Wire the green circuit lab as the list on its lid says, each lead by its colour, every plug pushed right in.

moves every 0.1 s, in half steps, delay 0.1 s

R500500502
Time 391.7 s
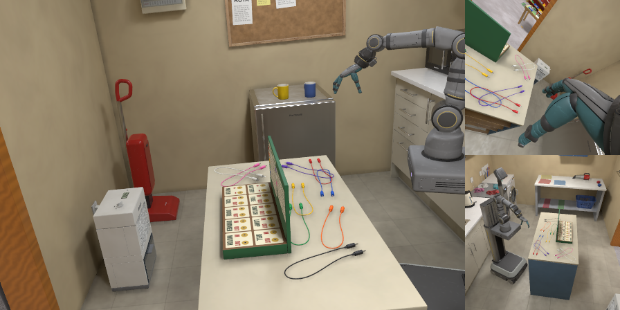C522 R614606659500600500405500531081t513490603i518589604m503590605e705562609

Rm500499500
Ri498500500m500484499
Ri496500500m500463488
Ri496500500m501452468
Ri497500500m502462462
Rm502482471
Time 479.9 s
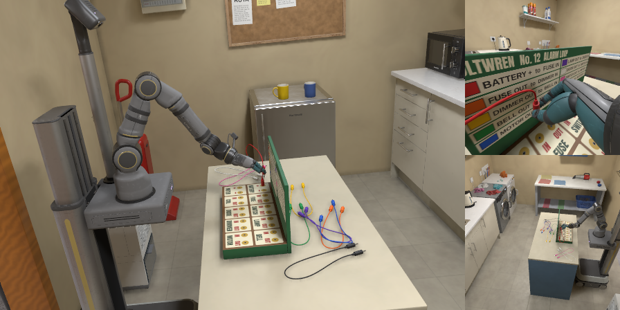C522 R517659588567569528545493411001t513530604i513551606m505538553e424568588

R504556487509516510500t502514495i503486495
Rt501512496i502487496
R500512498t501507498i501492498
hold
Ri501492497
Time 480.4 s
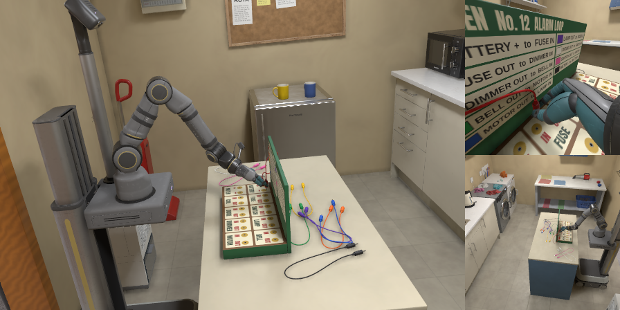C522 R518669586566571526536500407001t513531604i513551606m505538553e433573590

Rm500500501
hold
hold
hold
hold
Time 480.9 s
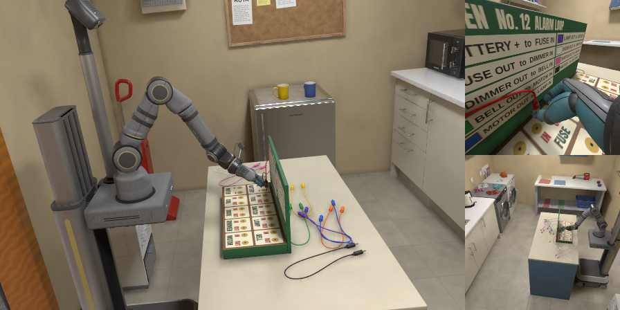C522 R518669586565571526536500407001t513530605i513550606m505538553e433573590

R495508505498498498500
R490518509496498497500
R488524512
R490526510496500497500
R495522507
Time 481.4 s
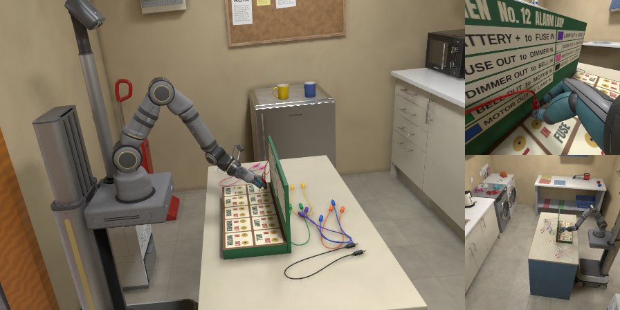C522 R517672587566571525537498407001t513530605i513550605m505538554e434574591

R498518502
R500514500
R500510498
R500510498
R500508498
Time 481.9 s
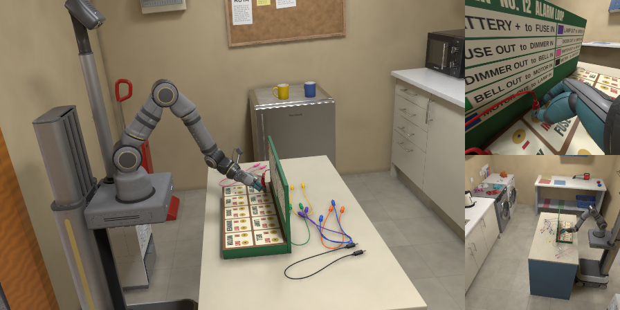C522 R516675588567570524537497407001t513530605i513550605m505538554e437576592

R500506498
hold
hold
hold
R500504500
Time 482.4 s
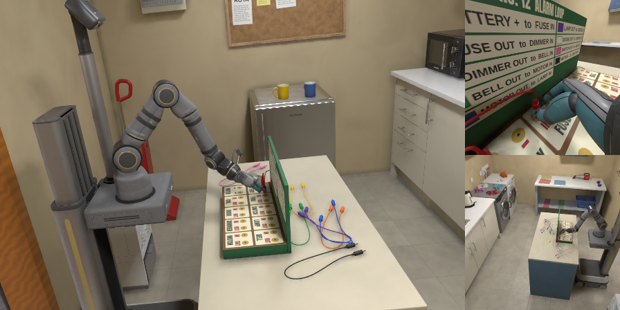C522 R516676588567570524537497407001t514530605i513550605m505538554e438577592

R500506500
R500510500
R500512500t500510497
R500516500t500511496i501491497
R500518500t500513495i502489497m500500499
